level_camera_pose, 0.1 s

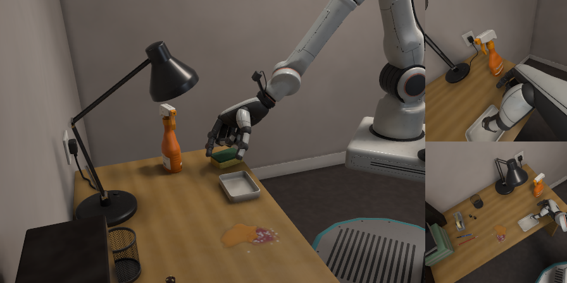R 7 545 1093, -33 71 -62, -73 22 64, 68, tips 21 6 177, 21 127 178, 9 62 105, -14 57 94, -30 56 84. Camera 638, -2 42 91, 100 5 0
R502636523467571438427522564068t500500500i500500500m500500500r500500500l500500500

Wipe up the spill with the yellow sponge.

R501636530458571443431515570067r500500499l500500499
